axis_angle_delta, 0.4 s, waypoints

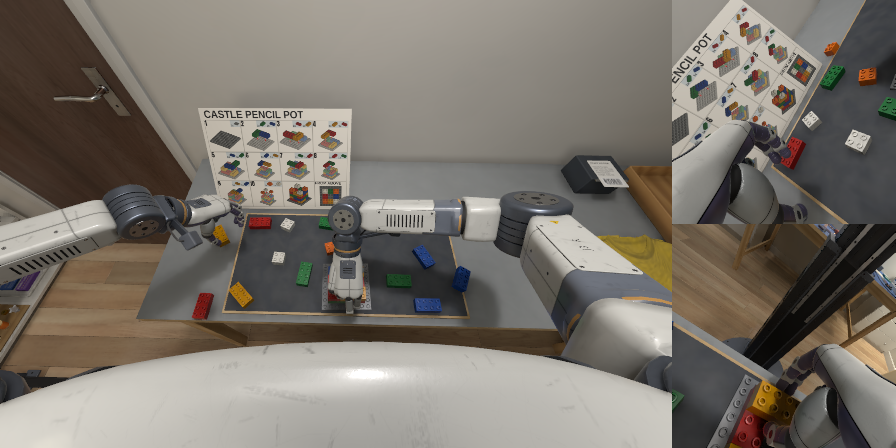R 315 -48 53, -2 -4 -100, -100 6 2, 36, tips 15 19 124, 20 70 126, 7 70 124, -10 43 56, -22 42 51. L 451 260 141, 0 0 -100, -82 57 0, 54, tips 15 -12 125, 24 -81 126, 7 -82 125, -10 -40 66, -21 -39 59. Base. Head -1 58. Camera 119 -1 695, 53 -1 -85, -2 -100 0

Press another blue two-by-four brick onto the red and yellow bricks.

right position: -0.3 -2.5 2.7; rotation: 0.75 0.11 0.65 0.7; gripper: 5.5; thumb: 0.0 -0.7 0.1; index: 0.3 1.2 0.0; middle: 0.0 1.2 0.1; ring: 0.0 -0.2 0.6; little: 0.1 -0.2 0.7
left position: 0.0 0.0 0.0; gripper: 5.4; thumb: 0.0 0.0 0.0; index: 0.0 0.0 0.0; middle: 0.0 0.0 0.1; ring: 0.0 0.0 0.0; little: 0.0 0.0 0.0
base: 0.0 0.0 0.0
